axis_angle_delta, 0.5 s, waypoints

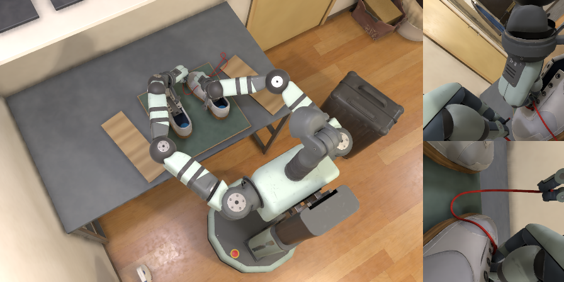R 615 -14 840, 18 -47 -86, 95 32 2, 0, tips 12 36 105, 14 43 106, 5 37 55, -9 34 49. L 635 75 913, 7 -28 -96, -33 90 -29, 0, tips 11 -35 106, 14 -45 106, 5 -38 54, -8 -36 48. Base. Camera -35 455 2260, 26 -23 -94, -52 -85 6

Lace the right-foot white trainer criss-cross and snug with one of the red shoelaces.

right position: -0.2 0.4 0.5; rotation: 0.93 0.35 0.12 13.2; thumb: 0.1 1.1 -0.4; index: 0.2 -1.1 -0.4; middle: 0.0 0.1 -0.1; ring: 0.0 0.1 -0.1
left position: 0.0 0.0 0.0; gripper: 0.0; thumb: 0.2 -1.2 -0.4; index: 0.2 1.0 -0.3; middle: 0.0 0.0 0.0; ring: 0.0 0.0 0.0
base: 0.0 0.0 0.0
